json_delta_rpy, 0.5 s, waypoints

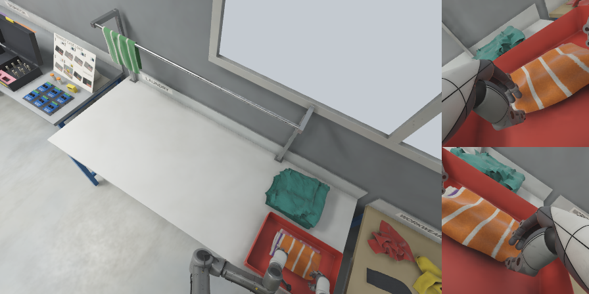R 596 -123 74, 16 11 -98, 99 1 16, 23, tips 15 31 134, 25 70 135, 7 70 135, -11 71 131. L 594 64 74, 16 -10 -98, -99 -1 -16, 23, tips 15 -31 134, 24 -70 135, 7 -70 136, -12 -71 132. Base. Camera 203 376 1461, 50 20 -84, 52 -85 11

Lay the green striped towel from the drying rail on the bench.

{"right": {"position": {"x": -14.8, "y": -1.0, "z": 11.3}, "rotation": {"roll": -0.1, "pitch": 0.1, "yaw": 0.0}, "grip": 0.29, "thumb": {"thumb_x": -0.7, "thumb_y": -3.1, "thumb_z": 0.0}, "index": {"index_x": 0.0, "index_y": 3.3, "index_z": 0.0}, "middle": {"middle_x": 0.0, "middle_y": 2.1, "middle_z": 0.0}, "ring": {"ring_x": 0.0, "ring_y": 2.1, "ring_z": 0.0}}, "left": {"position": {"x": -15.2, "y": 0.0, "z": 11.1}, "grip": 0.30, "thumb": {"thumb_x": -0.7, "thumb_y": 3.1, "thumb_z": 0.0}, "index": {"index_x": 0.6, "index_y": -3.4, "index_z": 0.0}, "middle": {"middle_x": 0.0, "middle_y": -3.9, "middle_z": -0.1}, "ring": {"ring_x": 0.1, "ring_y": -3.3, "ring_z": -0.5}}, "base": {"forward": 0.1, "left": -0.1, "turn_left": 0.0}}
